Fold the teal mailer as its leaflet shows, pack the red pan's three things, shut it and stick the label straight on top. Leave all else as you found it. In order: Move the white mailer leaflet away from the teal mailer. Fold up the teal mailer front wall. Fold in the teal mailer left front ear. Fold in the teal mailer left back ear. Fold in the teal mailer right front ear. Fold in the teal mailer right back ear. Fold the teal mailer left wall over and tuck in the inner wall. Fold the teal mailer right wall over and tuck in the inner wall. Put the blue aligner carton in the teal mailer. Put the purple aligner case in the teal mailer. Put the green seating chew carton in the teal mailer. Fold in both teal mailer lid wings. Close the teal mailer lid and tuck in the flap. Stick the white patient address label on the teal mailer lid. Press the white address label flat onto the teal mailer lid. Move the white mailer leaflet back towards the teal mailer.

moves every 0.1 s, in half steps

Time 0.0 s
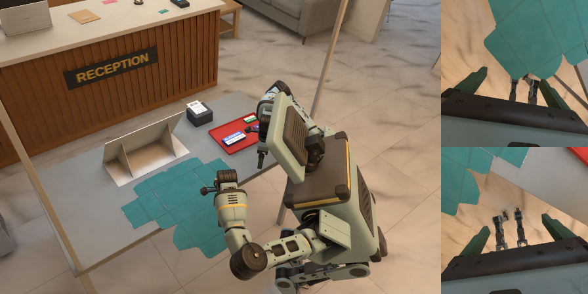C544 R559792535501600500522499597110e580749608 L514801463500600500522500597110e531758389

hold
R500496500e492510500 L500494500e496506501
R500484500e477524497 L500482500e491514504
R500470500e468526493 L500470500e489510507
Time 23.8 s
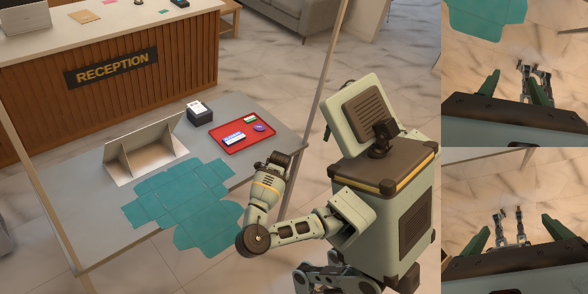C544 R640762547500600500576500565110e690742593 L562783471500600500576500565060e535748401

B490478496
B491479496
B492481496
B493483497
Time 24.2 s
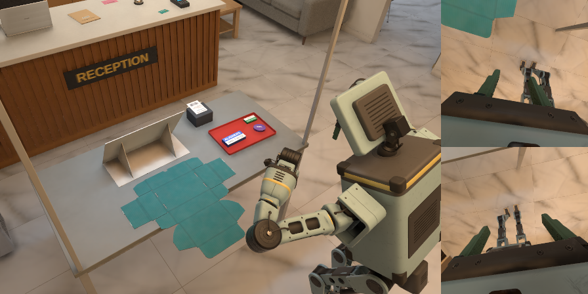C544 R650762550500600500577500564110e701742596 L572783475500600500577500564060e544748406

B493485497
B494486497
B495488498
B496490498
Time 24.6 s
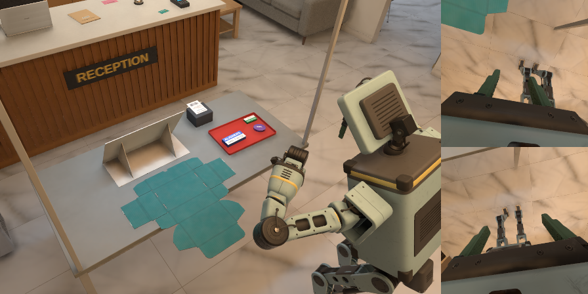C544 R657762552500600500577500564110e709742598 L579783478500600500577500563060e550748409

B497492498
B498494499
B498496500
B499497500
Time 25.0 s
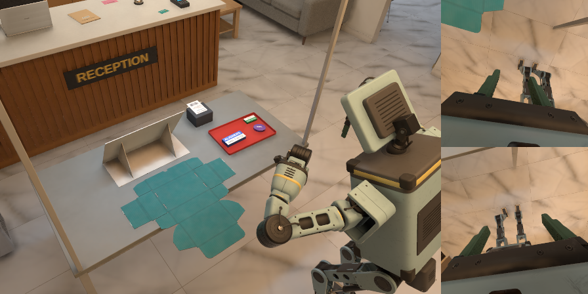C544 R660762553500600500577500563110e712742599 L581783479500600500578500563060e553748410

hold
hold
B500498501
B500496503
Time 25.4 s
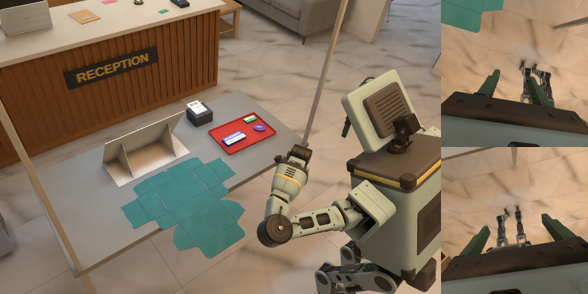C544 R661762554500600500577500563110e712742599 L582784480500600500578500563060e553748410

B501495504
B501494505
B501492506
B501491507
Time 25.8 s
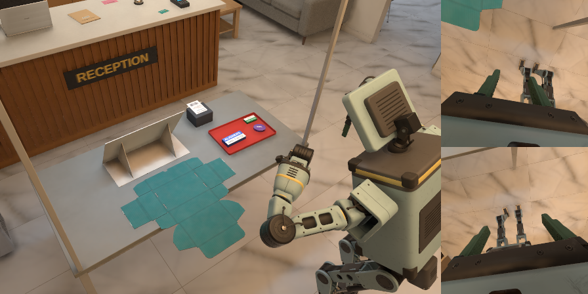C544 R661762555500600500576500565110e712742601 L583783480500600500577500564060e556748410

B502490508
B502488509
B502487510
B502486511
